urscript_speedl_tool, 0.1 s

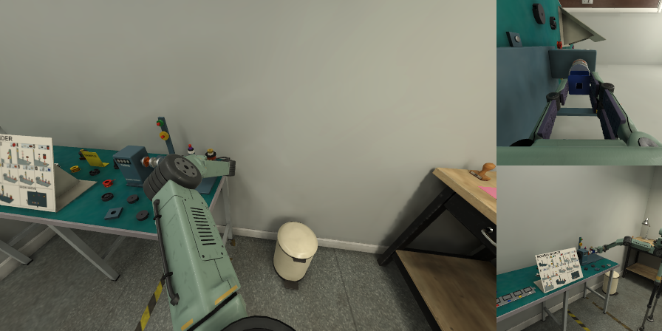R -333 438 619, -99 2 13, -2 -100 0, 35. Base. Camera 553, 0 58 81, 100 0 0

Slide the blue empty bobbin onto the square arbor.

speedl(in_tool([-0.005, 0.004, 0.072, 0.00, 0.00, 0.00]), a=5)
rq_move(191)
set_base([0.000, 0.000, 0.00])
